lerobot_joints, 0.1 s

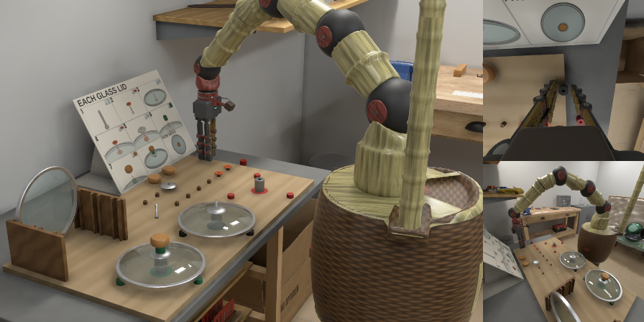R joints 35 53 10 69 0 48 -26, 634 -425 40, 0 0 -100, -17 -99 0, 33. Torso joints 257. Base. Camera -52 1391 772, 28 -89 -37, -95 -30 1
{"j1.pos": 35.3, "j2.pos": 52.9, "j3.pos": 10.3, "j4.pos": 68.5, "j5.pos": 0.1, "j6.pos": 48.1, "j7.pos": -25.6, "grip.pos": 25, "t1.pos": 256.6, "forward.pos": 0.0, "left.pos": 0.0, "turn_left.pos": 0.0}

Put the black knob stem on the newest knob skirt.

{"j1.pos": 35.3, "j2.pos": 52.9, "j3.pos": 10.3, "j4.pos": 68.4, "j5.pos": 0.2, "j6.pos": 48.3, "j7.pos": -25.7, "grip.pos": 10, "t1.pos": 256.6, "forward.pos": 0.0, "left.pos": -0.1, "turn_left.pos": 0.0}
